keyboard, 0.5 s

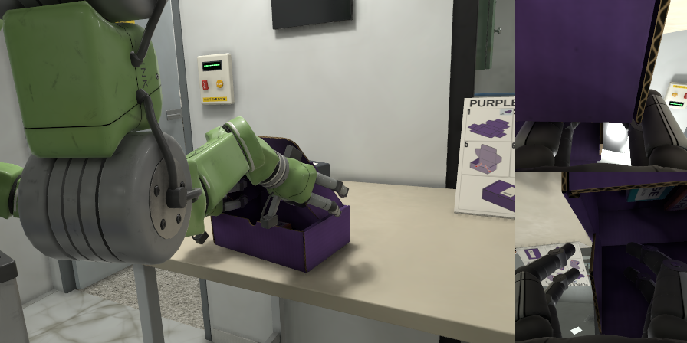R 105 231 754, 57 52 63, -73 -2 68, 62, tips 19 -39 146, 18 39 147, -18 39 146, -18 -39 147. L -56 244 897, 64 7 77, -77 2 64, 0, tips 18 7 146, 18 -6 145, -18 -6 146, -18 7 147. Base. Camera 352, -1 22 97, 100 6 0

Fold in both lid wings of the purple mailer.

R> a37 r12 s72 k22 q3 j15
